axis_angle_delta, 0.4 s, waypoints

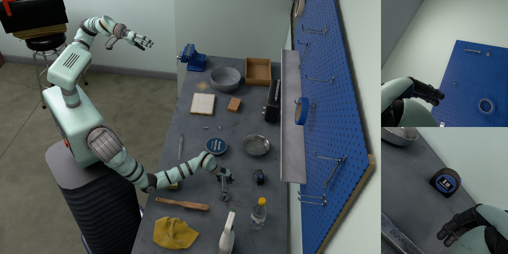R 502 -426 58, 0 0 -100, 79 -61 1, 33, tips 12 17 104, 18 62 106, 4 63 105. L 350 -21 694, 61 -53 -59, 3 76 -65, 81, tips 13 10 103, 18 -89 104, 3 -90 105. Camera -212 -1172 1537, 39 57 -73, 82 -57 -1

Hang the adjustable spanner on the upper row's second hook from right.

right position: 0.1 -0.1 -4.7; gripper: 3.3; thumb: 0.0 0.0 0.0; index: 0.0 -0.1 0.0; middle: 0.0 0.0 0.0
left position: 0.0 0.0 0.0; index: 0.0 0.0 0.0; middle: 0.0 0.0 0.0
